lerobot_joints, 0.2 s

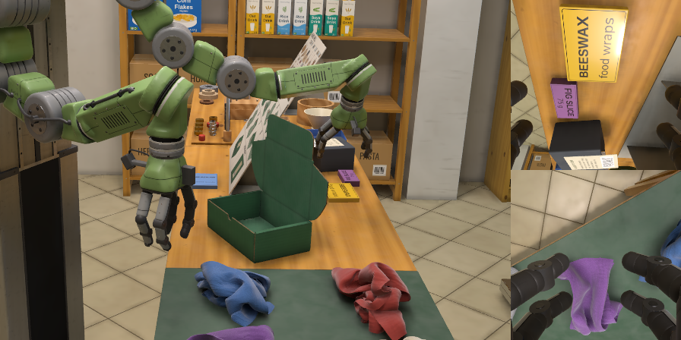R joints 10 -14 76 52 118 151 14, 494 -270 1044, 0 0 -100, -5 100 0, 42, tips 19 -29 147, 18 29 146, -18 29 146, -18 -29 147. L joints 34 32 20 48 115 124 135, 484 580 977, -22 31 -93, -82 -57 0, 112, tips 18 64 147, 18 -64 146, -18 -64 147, -18 63 147. Torso joints 830. Base. Camera 1199 -1283 1592, -44 84 -33, 88 48 3
{"right_j1.pos": 10.1, "right_j2.pos": -14.2, "right_j3.pos": 76.4, "right_j4.pos": 51.6, "right_j5.pos": 117.5, "right_j6.pos": 150.8, "right_j7.pos": 14.4, "right_grip.pos": 33, "right_thumb_x.pos": 18.6, "right_thumb_y.pos": -28.7, "right_thumb_z.pos": 146.8, "right_index_x.pos": 18.4, "right_index_y.pos": 29.3, "right_index_z.pos": 146.4, "right_middle_x.pos": -18.4, "right_middle_y.pos": 29.3, "right_middle_z.pos": 146.4, "right_ring_x.pos": -18.4, "right_ring_y.pos": -29.1, "right_ring_z.pos": 146.8, "left_j1.pos": 33.8, "left_j2.pos": 31.5, "left_j3.pos": 19.8, "left_j4.pos": 48.4, "left_j5.pos": 114.7, "left_j6.pos": 123.5, "left_j7.pos": 134.5, "left_grip.pos": 89, "left_thumb_x.pos": 18.0, "left_thumb_y.pos": 64.1, "left_thumb_z.pos": 146.7, "left_index_x.pos": 18.4, "left_index_y.pos": -63.7, "left_index_z.pos": 146.5, "left_middle_x.pos": -18.4, "left_middle_y.pos": -63.7, "left_middle_z.pos": 146.8, "left_ring_x.pos": -18.4, "left_ring_y.pos": 63.0, "left_ring_z.pos": 146.9, "t1.pos": 829.9, "forward.pos": 0.0, "left.pos": 0.0, "turn_left.pos": 0.0}

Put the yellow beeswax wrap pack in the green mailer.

{"right_j1.pos": 10.0, "right_j2.pos": -14.1, "right_j3.pos": 76.3, "right_j4.pos": 51.6, "right_j5.pos": 117.5, "right_j6.pos": 150.8, "right_j7.pos": 14.5, "right_grip.pos": 33, "right_thumb_x.pos": 18.6, "right_thumb_y.pos": -28.7, "right_thumb_z.pos": 146.8, "right_index_x.pos": 18.4, "right_index_y.pos": 29.3, "right_index_z.pos": 146.3, "right_middle_x.pos": -18.4, "right_middle_y.pos": 29.3, "right_middle_z.pos": 146.3, "right_ring_x.pos": -18.4, "right_ring_y.pos": -29.2, "right_ring_z.pos": 146.8, "left_j1.pos": 35.0, "left_j2.pos": 35.6, "left_j3.pos": 12.8, "left_j4.pos": 45.1, "left_j5.pos": 120.0, "left_j6.pos": 114.5, "left_j7.pos": 141.3, "left_grip.pos": 89, "left_thumb_x.pos": 18.1, "left_thumb_y.pos": 64.0, "left_thumb_z.pos": 146.7, "left_index_x.pos": 18.4, "left_index_y.pos": -63.9, "left_index_z.pos": 146.4, "left_middle_x.pos": -18.4, "left_middle_y.pos": -64.0, "left_middle_z.pos": 146.7, "left_ring_x.pos": -18.4, "left_ring_y.pos": 63.2, "left_ring_z.pos": 146.9, "t1.pos": 829.9, "forward.pos": 0.0, "left.pos": 0.1, "turn_left.pos": 0.0}
